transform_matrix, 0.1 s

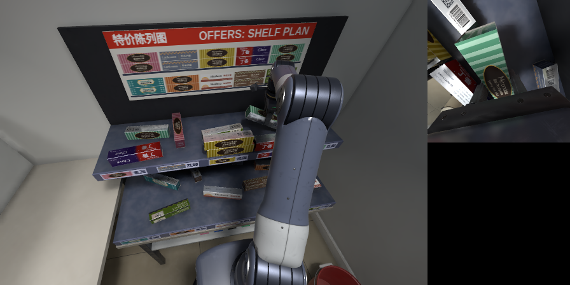R 598 -200 354, 10 0 -100, 96 -25 9, 45. Base. Head -10 46. Camera 21 139 840, 69 -12 -72, -17 -99 0
matrix: 0.250 0.963 0.097 0.598 0.968 -0.251 0.004 -0.200 0.028 0.093 -0.995 0.354; gripper: 0.045
base: 0.000 0.000 0.000
head: -0.170 0.799

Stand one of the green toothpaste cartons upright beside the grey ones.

matrix: 0.284 0.937 0.203 0.593 0.916 -0.327 0.230 -0.195 0.282 0.121 -0.952 0.373; gripper: 0.035
